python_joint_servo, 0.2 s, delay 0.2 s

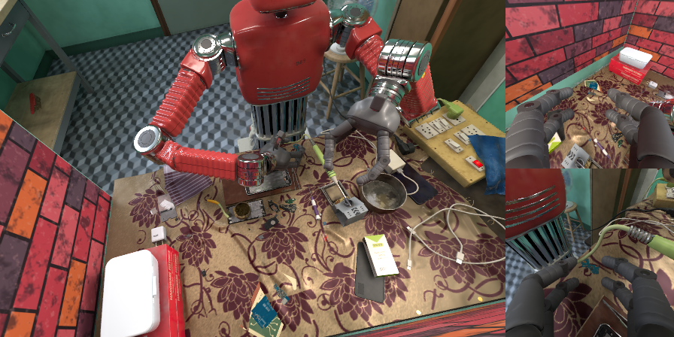R joints 84 42 -73 107 130 -78 17, 405 -43 43, -56 62 -56, 75 67 0, 35, tips 18 -26 146, 18 25 146, -18 26 147, -18 -25 147. L joints 87 16 -33 102 55 -86 105, 661 -5 290, 61 -61 -50, -71 -70 0, 50, tips 18 33 147, 18 -33 147, -18 -33 147, -18 33 147. Torso joints 216. Camera 904 -186 744, -55 1 -84, 18 98 -11
right.servo_j([1.474, 0.740, -1.270, 1.862, 2.266, -1.369, 0.303])
right.gripper.move(0.035)
right.move_thumb(0.018, -0.026, 0.146)
right.move_index(0.018, 0.025, 0.146)
right.move_middle(-0.018, 0.026, 0.147)
right.move_ring(-0.018, -0.025, 0.147)
left.servo_j([1.525, 0.272, -0.578, 1.777, 0.965, -1.501, 1.835])
left.gripper.move(0.050)
left.move_thumb(0.018, 0.033, 0.147)
left.move_index(0.018, -0.033, 0.147)
left.move_middle(-0.018, -0.033, 0.147)
left.move_ring(-0.018, 0.033, 0.147)
torso.move(0.216)

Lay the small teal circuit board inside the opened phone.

right.servo_j([1.444, 0.748, -1.286, 1.945, 2.210, -1.263, 0.373])
right.move_thumb(0.018, -0.026, 0.147)
right.move_index(0.018, 0.025, 0.147)
right.move_middle(-0.018, 0.025, 0.147)
left.move_middle(-0.018, -0.033, 0.146)
left.move_ring(-0.018, 0.034, 0.147)
